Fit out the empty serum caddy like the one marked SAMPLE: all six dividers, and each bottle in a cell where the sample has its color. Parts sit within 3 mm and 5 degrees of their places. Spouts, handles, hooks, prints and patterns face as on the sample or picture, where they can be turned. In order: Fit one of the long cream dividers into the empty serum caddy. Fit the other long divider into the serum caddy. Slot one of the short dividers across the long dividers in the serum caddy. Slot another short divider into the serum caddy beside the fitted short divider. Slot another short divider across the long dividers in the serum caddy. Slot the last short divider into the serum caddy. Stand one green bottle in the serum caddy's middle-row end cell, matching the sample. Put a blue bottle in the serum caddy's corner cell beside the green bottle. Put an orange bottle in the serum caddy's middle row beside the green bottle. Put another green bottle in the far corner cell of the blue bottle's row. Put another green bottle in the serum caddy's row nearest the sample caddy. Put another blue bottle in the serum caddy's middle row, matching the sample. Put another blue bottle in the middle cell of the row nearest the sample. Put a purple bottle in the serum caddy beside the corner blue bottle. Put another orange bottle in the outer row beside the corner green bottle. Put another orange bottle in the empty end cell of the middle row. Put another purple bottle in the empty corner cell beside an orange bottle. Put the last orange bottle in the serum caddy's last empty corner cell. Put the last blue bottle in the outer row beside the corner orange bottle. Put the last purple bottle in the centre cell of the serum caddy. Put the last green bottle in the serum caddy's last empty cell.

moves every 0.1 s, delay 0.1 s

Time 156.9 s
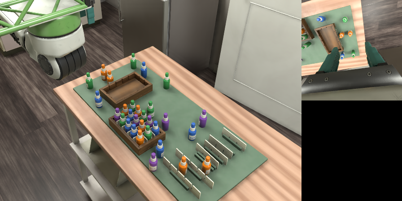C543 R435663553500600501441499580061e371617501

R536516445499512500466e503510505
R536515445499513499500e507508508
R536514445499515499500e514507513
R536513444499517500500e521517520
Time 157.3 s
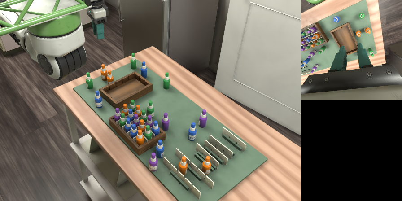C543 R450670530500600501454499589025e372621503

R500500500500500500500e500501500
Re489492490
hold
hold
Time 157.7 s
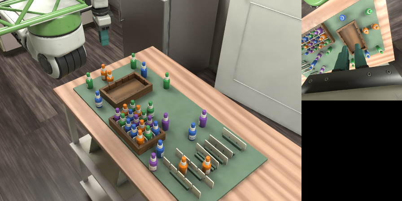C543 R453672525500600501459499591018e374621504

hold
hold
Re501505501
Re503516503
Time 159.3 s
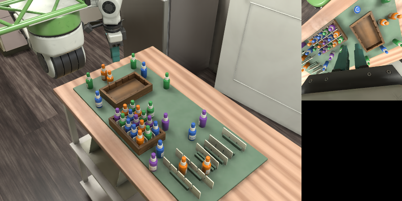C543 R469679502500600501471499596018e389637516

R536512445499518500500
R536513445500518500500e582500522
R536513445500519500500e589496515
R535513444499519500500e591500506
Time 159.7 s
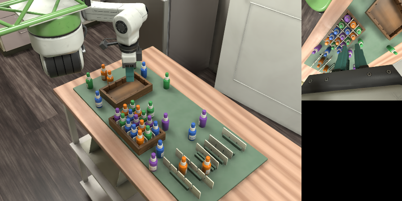C543 R484685479500600501496499600018e420640528

R536513444499519500500
R536513445499519500500
R536514445500519499500
R535516445500519499500
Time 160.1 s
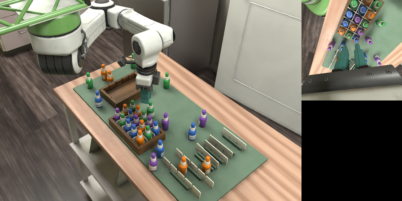C543 R500691455499600501524500597018e460642526

R536518445499519500500
R535520446499519500500e563509458
R534523447499519500500e555508456
R534527449500519499500e547512455
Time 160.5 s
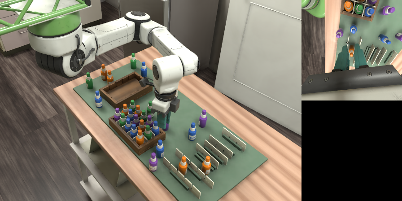C543 R515698432499600500550500587018e492646511

R532533453500517499500e538516456
R529539457499515499500e529518458
R523545466499513500500e517524466
R517548476499510500500e506530474
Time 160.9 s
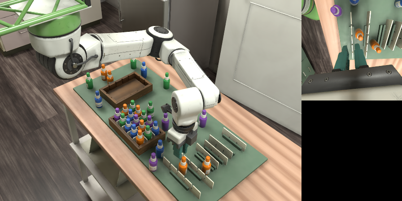C543 R528712412500600501570500571018e509652492

R509539487500507499500
R504526496500504499500
R502512500
hold
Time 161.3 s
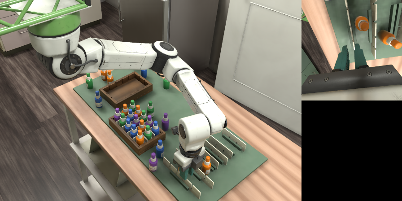C543 R533728405500600501578500563018e511662483

hold
hold
hold
R500504501
R501510502
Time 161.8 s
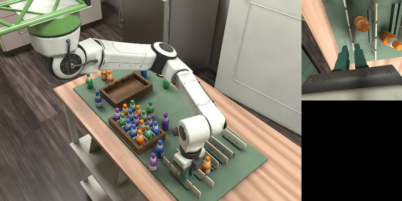C543 R533729405500600500578500563018e511662484

R501516502
R501519501
R500517500
R500512500
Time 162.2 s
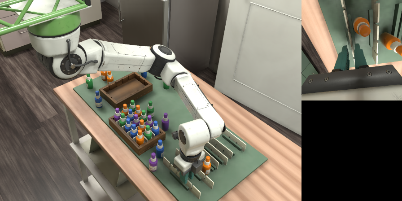C543 R534736406500600500578500563018e509665483

R500506500
hold
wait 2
R500500500500500500482
hold
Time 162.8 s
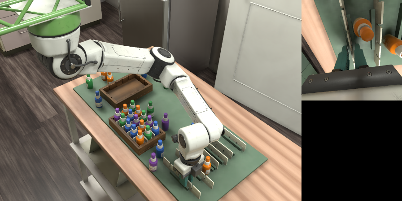C543 R534739406500600500578500563018e508667483

hold
hold
hold
hold
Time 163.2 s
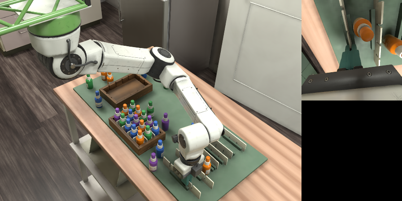C543 R534739406500600500578500563003e508667483

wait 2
R499492500
R499481500
R500465500e507481504
R500454500e509475505
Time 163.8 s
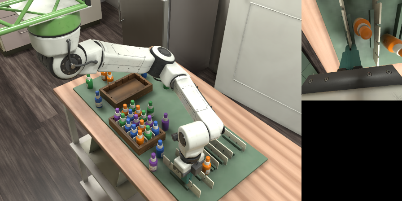C543 R534735406500600500578500563002e509666484

R499453503e506477507
R496459509e501480511
R489466525500497500500e489482525
R482474541500494500500e475486540
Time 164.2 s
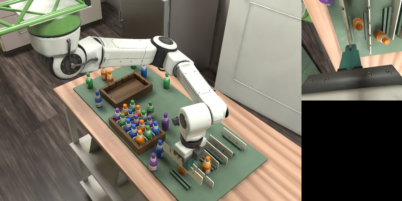C543 R533717407500600500578500563002e511656487

R477485553500489500500e461493548
R475493558500485501500e451497549
R474498560500480501500e443499547
R474500560500475500500e436501543
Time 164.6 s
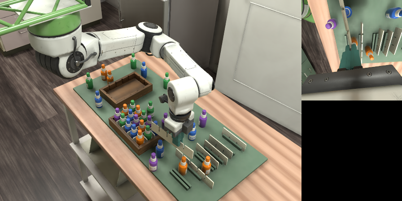C543 R524709428500600500568500574002e496652506

R474500559501473500500e432500539
R474500559501473501500e429498533
R474500560500473501500e426496525
R474500560500472500500e424496518
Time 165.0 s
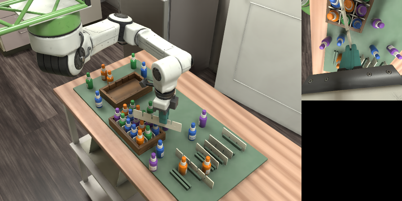C543 R513709453500600500535500594002e467652522

R475500559500472500500e426495511
R475500559500472500500
R474499560501472501500
R474499560501472501500
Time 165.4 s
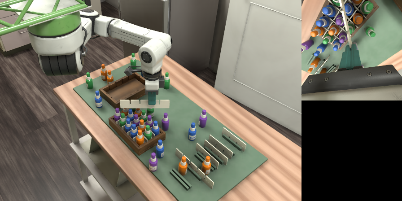C543 R502710479500600499495501600002e434650527

R474500559500473500500e444495490
R474500559500474500500e450494489
R475500559500476500500e458495488
R475502559500479500500e466496488
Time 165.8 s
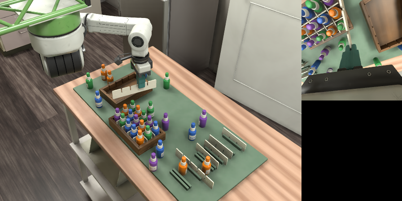C543 R490709504500600499456500590002e410648523

R475508559501484500500e473498489
R476515557501490500500e481501491
R479525548501495500500
R483532538
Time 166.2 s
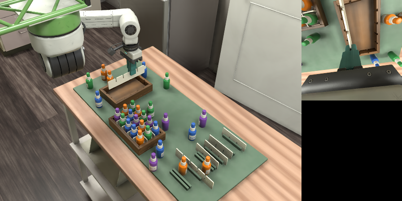C543 R479713529500600499436501576002e398648519

R491529522
R497521509500500500500
R500511501
R500504499
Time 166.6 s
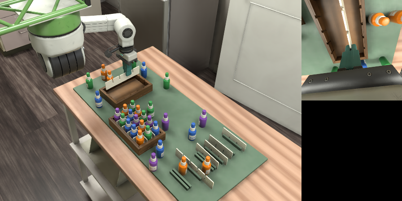C543 R474724540500600500434500575002e396653516

hold
hold
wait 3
R501499500
hold
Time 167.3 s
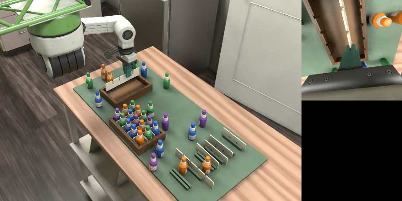C543 R474726540500600500434500575002e396654516

hold
hold
R500504499
R500508499
R500511499
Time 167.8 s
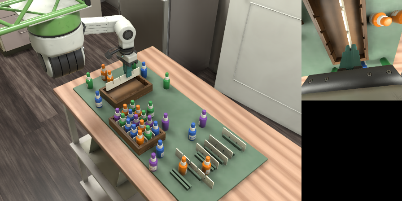C543 R475726540500600500434500575002e397654516

R499511499
R499514500
R500517500e502506499
R500515500
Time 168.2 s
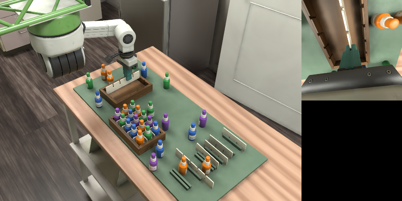C543 R474731540500600500434500575002e397657515

R500510500
R500505499
hold
hold
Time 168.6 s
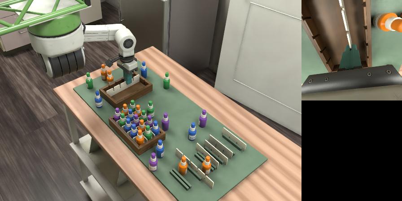C543 R474736540500600499434500575002e398659515

R500500500500500500516
hold
hold
hold
hold
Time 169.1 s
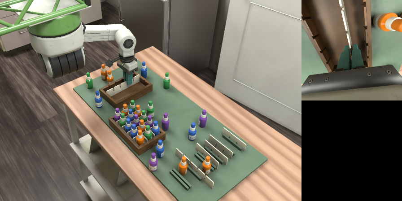C543 R474736539500600500434500575014e398659515

hold
hold
hold
hold
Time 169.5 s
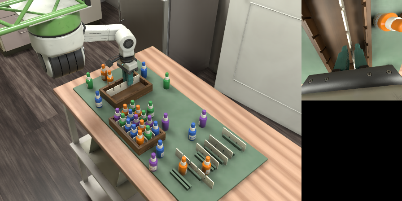C543 R474736539500600500434500575018e398659515

R500491500
R501480498
R505468490500501500500
R512461478500503500500
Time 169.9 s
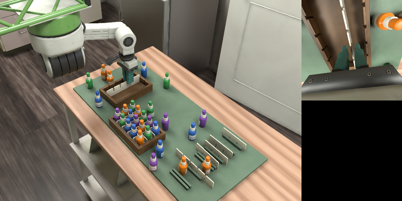C543 R475732539500600500434500575018e397657515

R521464462500506500500e509483510
R528473449500510500500e519488512
R532485442500515500500e529496513
R533493440500518500500
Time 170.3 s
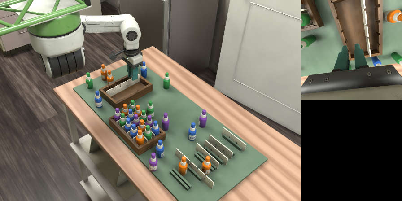C543 R483718525500600500441500581018e401651519

R533498439500521500500
R533499439500523500500
R534500439499524500500e558504510
R534500440499525500500
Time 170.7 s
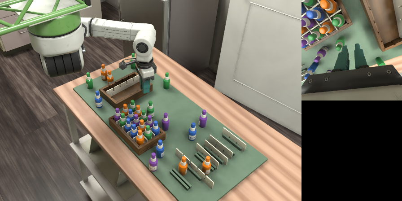C543 R497716499500600501468499595018e419653525

R533500440500525500500
R533499439500524500500
R534499439500524500500
R533500439499524500500e573503482
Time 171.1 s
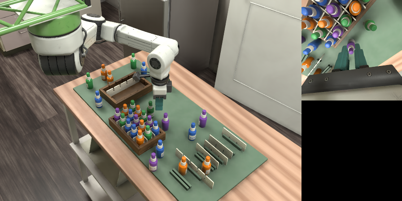C543 R512716473500600500503500600018e448655525

R533500439499524500500e572501476
R533499439500525499500e570500469
R534500439500525499500e567500463
R533501441500524500500e561499459
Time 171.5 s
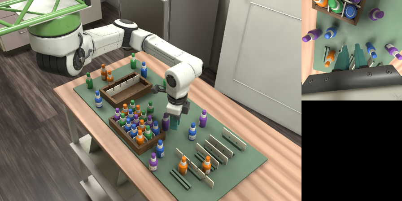C543 R526716448500600500539500592018e479656515

R530505445500523500500e552500458
R526511453499521499500e539502462
R516521471499517499500
R507529488500513500500
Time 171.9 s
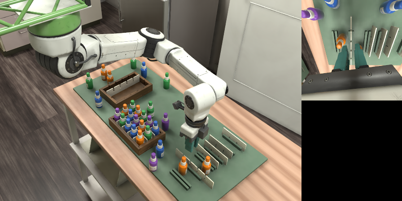C543 R539719424500600500567500574018e502656498

R502529497500509500500
R501523500500505499500
R499513500
R499504501500501500500
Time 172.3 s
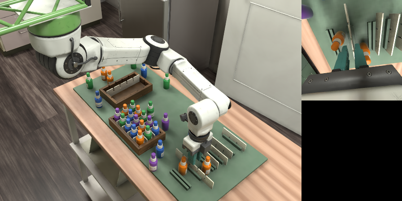C543 R541730421500600500577500563018e504661494

R500500500
hold
R500501500
R500507501
